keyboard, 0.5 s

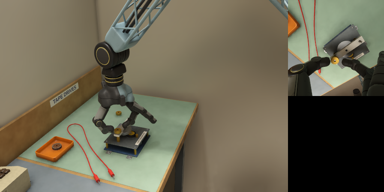R -100 527 831, 1 100 1, 88 -1 47, 31, tips 0 -28 158, 30 125 157, 0 26 160, -30 124 157. Camera 610, -1 43 90, 100 2 0

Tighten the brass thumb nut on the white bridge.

> x11 thumb 0 6 0 middle 0 -4 0
